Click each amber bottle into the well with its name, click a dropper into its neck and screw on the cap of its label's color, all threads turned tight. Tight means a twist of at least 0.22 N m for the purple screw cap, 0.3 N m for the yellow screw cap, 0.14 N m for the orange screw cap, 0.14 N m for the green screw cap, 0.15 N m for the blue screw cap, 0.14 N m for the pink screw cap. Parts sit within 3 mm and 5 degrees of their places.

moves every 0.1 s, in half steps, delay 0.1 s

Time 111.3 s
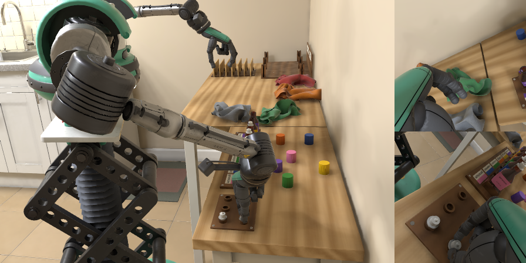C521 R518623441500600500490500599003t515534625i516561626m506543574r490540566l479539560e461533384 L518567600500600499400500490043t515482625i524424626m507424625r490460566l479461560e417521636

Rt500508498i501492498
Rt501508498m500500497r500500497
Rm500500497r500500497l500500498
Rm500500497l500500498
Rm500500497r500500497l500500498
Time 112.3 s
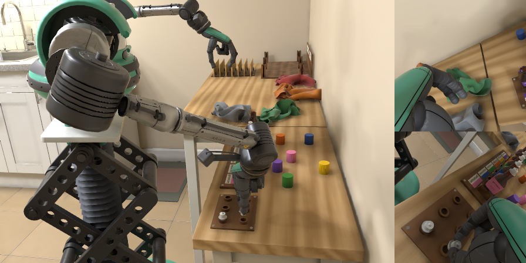C521 R518617442500600500490500599001t515535624i516559626m507544566r490540558l479540553e459532383 L518567599500600499400500490043t515482625i524424626m507424625r490460566l479461560e417521636

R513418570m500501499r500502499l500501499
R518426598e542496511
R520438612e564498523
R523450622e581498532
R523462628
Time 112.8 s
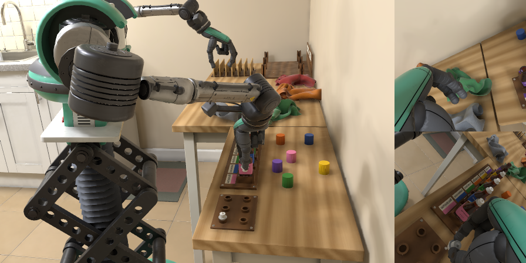C521 R522599463500600499490501599002t515535624i516559626m507545564r490542557l478541552e465530385 L518567600500600499400500490043t515482625i524424626m507424625r490460566l479461560e417521636

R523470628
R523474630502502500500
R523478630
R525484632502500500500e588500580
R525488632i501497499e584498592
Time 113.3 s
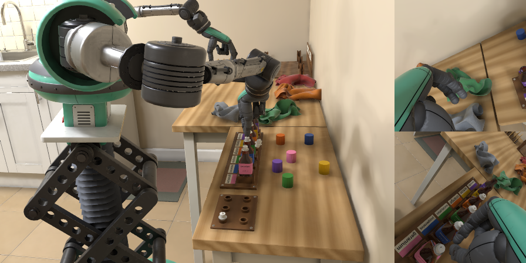C521 R528592495500600499490501600000t516541623i516554624m507545564r490542557l478541552e488531399 L518567600500600499400500490043t515482625i524424626m507424625r490460566l479461560e417521636

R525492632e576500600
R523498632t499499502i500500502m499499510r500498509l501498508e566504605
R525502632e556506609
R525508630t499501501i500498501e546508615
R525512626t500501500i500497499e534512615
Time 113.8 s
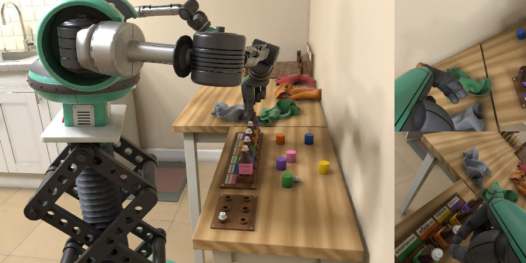C521 R534591528500600499490501599000t515540624i517554626m506543573r490540565l479539559e507532424 L518568600500600499400500490043t515482625i524424626m507424625r490460566l479461560e417521636

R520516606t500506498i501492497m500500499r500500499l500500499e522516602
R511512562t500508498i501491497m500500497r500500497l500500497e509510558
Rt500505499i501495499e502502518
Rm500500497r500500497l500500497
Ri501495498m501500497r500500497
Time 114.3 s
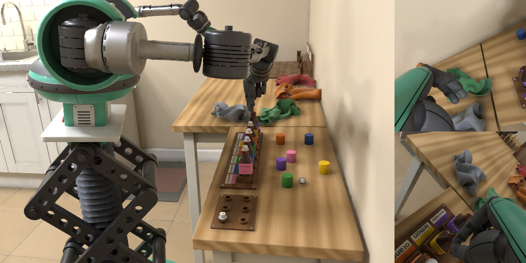C521 R537593545500600499490501599000t515541625i517552626m506544571r490540563l479539557e512534445 L518568600500600499400500490043t515482625i524424626m507424625r490460566l479461560e417521636

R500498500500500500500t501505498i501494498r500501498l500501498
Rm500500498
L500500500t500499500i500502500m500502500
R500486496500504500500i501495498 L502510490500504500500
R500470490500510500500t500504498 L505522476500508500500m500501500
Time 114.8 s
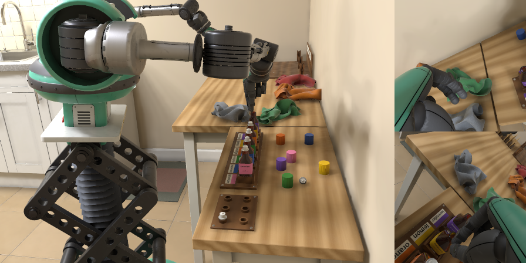C521 R537593545500600499490501600000t515541624i517552626m506544568r490541561l478540555e512534444 L518568600500600499400500490042t515482625i524425626m507425625r490460566l479461560e417521636

R499452472500516500500 L513532454500512500500
R499444452500522500500 L519536434500518500500
R498442422500532500500i500496499 L526540409500524500500
R498446400500540502500e466450395 L532540393500530500500
R496454382500546502500 L536538381500536498500
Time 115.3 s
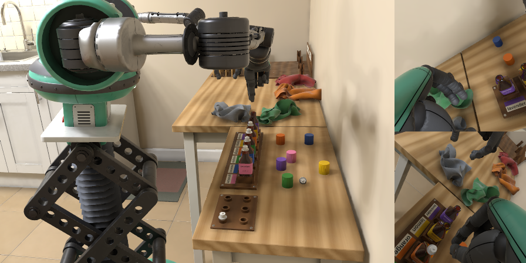C521 R537581534501600500510500600000t515541624i517552626m506544568r490541561l478540555e510526433 L523576584500600499400500505041t515482625i524426626m507425625r490460566l479461560e427525637

R495462376498550502500 L535536377500538498500
R495470372498554502500 L535538375500540498500
R497474372498556502500i501496499e420482400 L535536375500542498500e607548462
R497478370498556502500e412488406 L535536375500542498500e605540454
R497482368498556502500e406498414 L535534375500542498500
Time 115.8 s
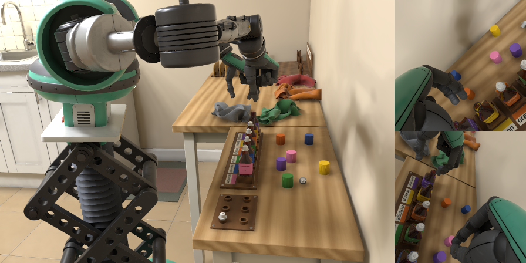C521 R536572503500600501552500585000t515540624i517552626m506544568r490541561l478540555e494519405 L532586553500600500408500539041t515481625i524426626m507425625r490460566l479461560e454537632

R495486368498558500500t501504499 L535534375500544500500
R497486368496558500500i501497499 L537534375498544498500
R497488368496556502500 L537536377498544498500
R497490368498554502500 L535538379498542498500
R495494368498552502500t500504498 L537538377498540498500
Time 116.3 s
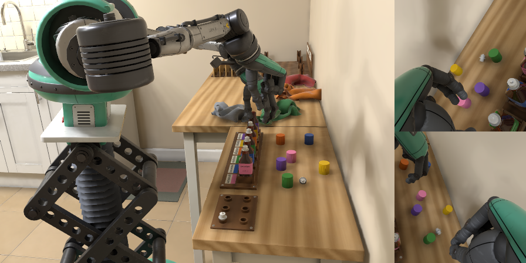C521 R535569470500600501586499550000t515539624i518550625m506544568r490541561l478540555e470521387 L541595522500600500429500570041t515481625i524426626m507425625r490460566l479461560e477546614

R495496368498548502500i500499499m500500501l500500501 L535540377498540498500
R497496380496542502500r500500501 L536542381500538498500e556516391
R498498394496536500500 L536544387500534498500e546512389
R498498416498526500500r499500500 L532546403498528498500
R499498434498520500500 L526546421498522498500
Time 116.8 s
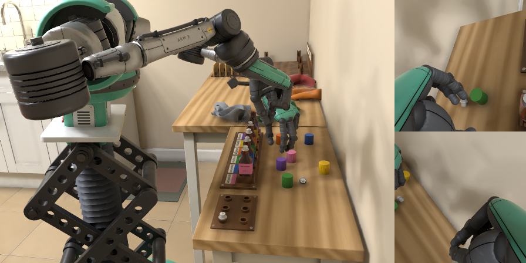C521 R534568441501600500599499516000t515538624i518549625m506544569r490541562l478540556e447526380 L549605492499600500455500589041t515481625i524426626m507425625r490460566l479461560e493552588

R499498462m500500499r500500499l501500499 L517542448498516498500
L511536470498510498500
R500500498 L508524490
L504510498500502498500
Ri500501500
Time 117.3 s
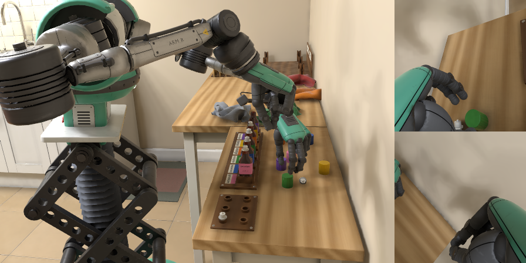C521 R534567434500600500600500510000t515538624i518549625m506544568r490541561l479540555e441528380 L552614482500600499465501594041t515481625i524426626m507425625r490460566l479461560e495556572

Rt500504499
Rt500504498
L500504502
L500514502
L500526502
L500536502
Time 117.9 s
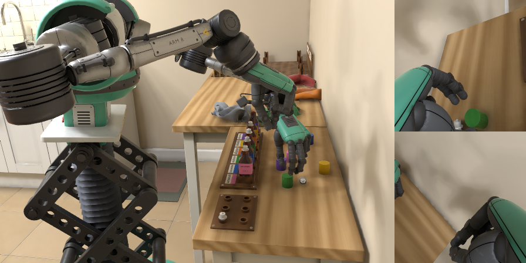C521 R534567434500600500600500510000t515538623i518549625m506544568r490541561l479540555e441528380 L552615482500600500465501594041t515481625i524426626m507425625r490460566l479461560e495556572

L500538502
L500532502
L500520500
L500508500
Rt500504499i500502500
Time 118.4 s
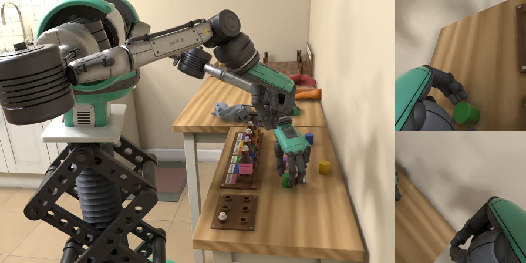C521 R534567434500600500600500510000t515538623i518549625m506544568r490541561l479540555e441528380 L553623482500600499465501594041t515481625i524426626m507425625r490460566l479461560e494560570

Lt500498500i500503500m500502500
Lt500495500i500506500m500505500
Lt500495500i500506500m500505500
Lt500495500i500506500m500505500
Lt500495500i500506500m500505500
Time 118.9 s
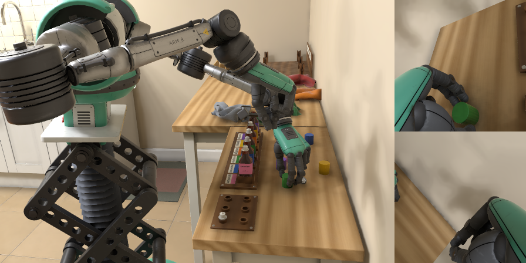C521 R534567434500600500600500510000t515538624i518549625m506544568r490541561l479540555e441528380 L553624482500600499465501594031t515477625i524432626m507430625r490460566l479461560e493560569

Lt500495500i500506500m500505500
Lt500495500i500506500m500505500
L500500500t500500499i500501500m500505500
Lt500497499i500503499m500501499
Lt501492498i499505498m500502499r500500498l500500499
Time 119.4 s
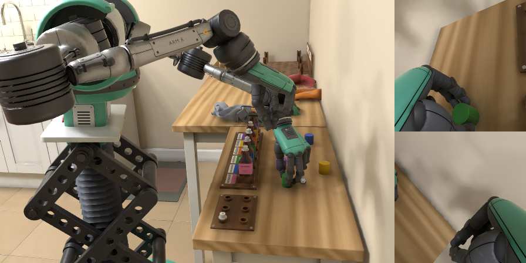C521 R534567434500600500600500510000t515538624i518549625m506544568r490541561l479540555e441528380 L553624482500600499465501594024t515475625i524437626m507436626r490460566l479461560e493560569

Lm500501499r500500497l500500497
Li499503499
Li500504499r500500497l501500497
Lr500500497l501499498
hold
Lr500499498l500499499
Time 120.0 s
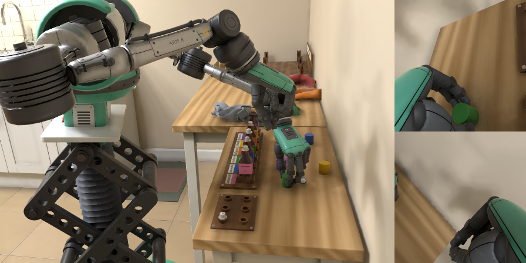C521 R534567434500600500600500510000t515538624i518549625m506544568r490541561l479540555e441528380 L553624482500600499465501594022t515474624i524437626m507435625r490460562l479461556e493560569

R500506502502502500500t500503499i501503501 L500492500t501491499i499505499m500503499r500499498l500499499
R502522504504502502500t500496500i500510502m500500502r500500502l500500502 L500476500500498500500t501491498l500499498
R506540510510504502500t500488500i499518502m500500505r500499503l500499504 L500454504500496500500r500499498e510476518
R514558520514506502500t500485500i498522501m500500506r500498503 L498432508500490500500
R525572533520508500500t500489500i498514499r500499503l500499503 L494414520500484500500r500499498l500500499
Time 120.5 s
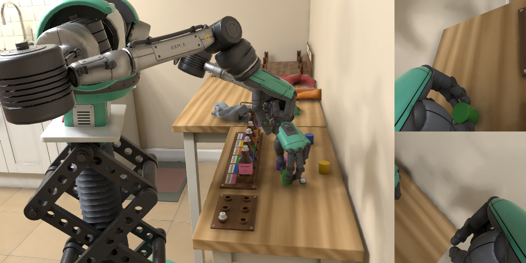C521 R534572435499600503600500508001t515534623i518556627m506544570r490541562l479540557e442528380 L552619482500600499464501593022t515473625i525437626m507435625r490459559l479459553e494558571

R535584549528510501500t500495500i498506499 L489400536500476500500
R543588563534512501500t500500501i499500499 L485394558500472502500
R550588571538514499500i499499500r500501501 L478400578500468502500
R552586577538514497500 L472412595500466502500e476458597
R554584579540514497500t500502500i499500500e593508528 L468424605500464502500e466460599
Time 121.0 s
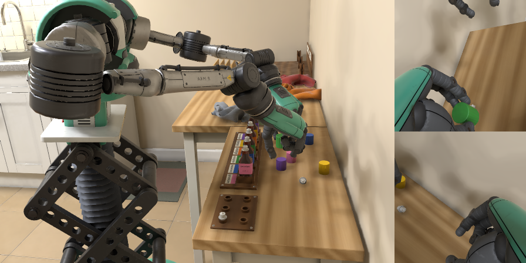C521 R544592449499596527600501500017t515524624i516569626m506544574r490540565l479539560e455527382 L549596493501600499446501584022t515473624i525437626m507435625r490458558l478459552e494549588

R554582581538514497500 L468432613500462502500
R554576579536514495500 L466444617502462502500
R548570577532512495500 L465450621502462502500
R541560567528510495500 L463458623502460502500
R535546555522508498500 L463464625500460502500
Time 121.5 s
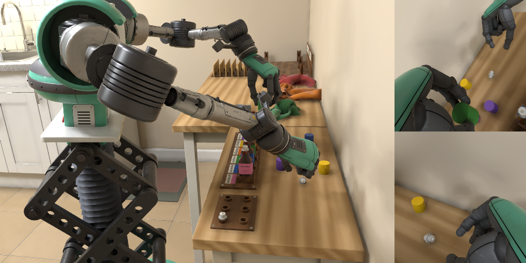C521 R557611469506584554599500489016t515526624i515569626m506544574r490540566l479539560e477534391 L541580521501600499422502562022t515473624i525437626m507435625r490458558l478459552e482541612

R527532539514508498500 L463468625500460504500e412468574
R519518526508506498500t501501500 L463472627502460504500e405464568
R510508512 L463476627502460502500
R504502504t500501500 L461480627502462502500t502492498i498506498
L461482629500464502500
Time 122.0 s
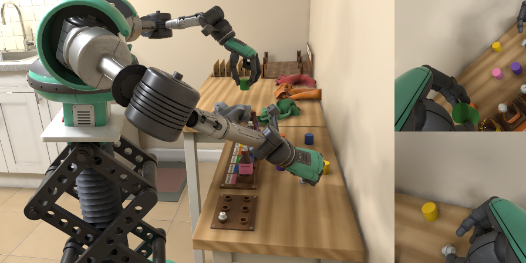C521 R563619479509577563599501485015t515526624i515569626m506544574r490540566l479539560e483543397 L532572552501600499405501532022t515473624i525437626m507435625r490458558l478459552e459534630

L463486629500464502500
L463488629502466502500
L465490621502470502500
L468492609500474502500
L474496593500478502500
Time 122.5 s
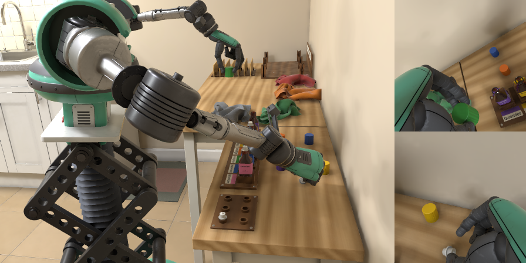C521 R563619479510577563599500484015t515527624i515569626m506544574r490540566l479539560e483544397 L522568583501600499400501503022t516474624i524437626m507436625r490458558l478459552e430525637

L478498572500484502500
L485500550502490500500
L493500526
hold
L500500500500500502500t500491499
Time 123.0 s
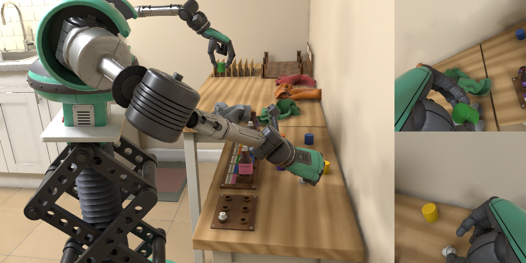C521 R563619479510577563599500484015t515527624i515569626m506544574r490540566l479539560e483544397 L518568600501600500400501490022t516474624i524437626m507436625r490458558l478459552e416520636

hold
hold
R500516506
R500532512500498498500
R500540514
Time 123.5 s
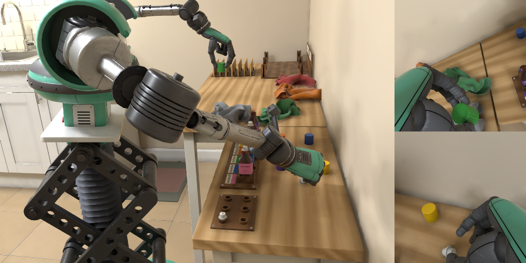C521 R564619479510577563599500484015t515527624i515569626m506544574r490540566l479539560e483544397 L518568600500600500400500490022t515474625i524437626m507436625r490458558l478459552e417520636

R502532510
R500518506
hold
hold
R500500500t500502500i500497500
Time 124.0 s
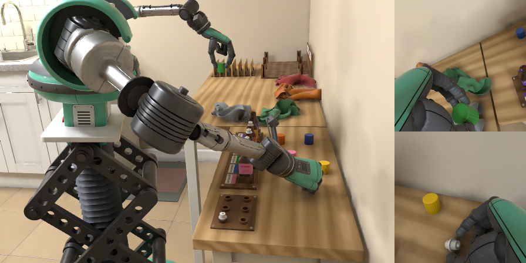C521 R564626482510577563599499485015t515527624i515569626m506544574r490540566l479539560e484550400 L518568600500600500400500490022t515474625i524437626m507436625r490458558l478459552e417520636

Rt500504500i500495500
Rt500504500
Rt500504500i500495500
Rt500504500i500495500
Rt500504500i501495500
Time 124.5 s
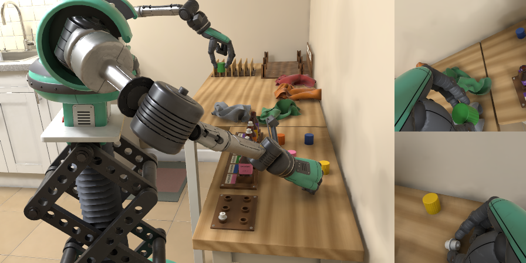C521 R564626482510577563599499485007t515532624i515564626m506544574r490540566l479539560e484550400 L518568600500600500400500490022t515474625i524437626m507436625r490458558l478459552e417520636

Rt500504500i501495500
Rt500504500i501494500
Rt500501500i500497499
Rt501505498i501493497m500500498r500500499l500500499
Rt501509497i501491496m500500497r500500497l501500497
